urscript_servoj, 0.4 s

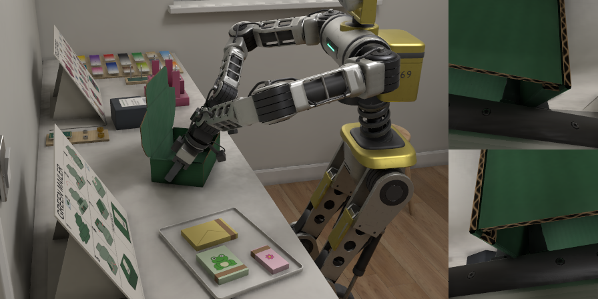R joints 78 30 -108 102 40 -76 102, 496 -140 27, 51 -19 -84, 28 96 -5, 14. L joints 84 25 -114 87 50 -46 69, 558 76 26, 53 -14 -84, 29 96 1, 9. Torso joints 414. Base. Camera 552 1552 792, -9 -90 -42, -100 9 1
servoj([1.3658, 0.5294, -1.8827, 1.7808, 0.7065, -1.3293, 1.7750]) # right
rq_move(224) # right
servoj([1.4665, 0.4297, -1.9935, 1.5262, 0.8761, -0.8064, 1.2069]) # left
rq_move(234) # left
set_torso([0.414])
set_base([0.000, 0.000, 0.0000])

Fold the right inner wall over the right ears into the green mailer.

servoj([1.3253, 0.4964, -1.9013, 1.7176, 0.6804, -1.3069, 1.7787]) # right
rq_move(188) # right
servoj([1.4590, 0.4214, -1.9967, 1.5135, 0.8637, -0.8037, 1.2111]) # left
rq_move(255) # left
set_torso([0.412])
set_base([0.000, 0.000, 0.0006])
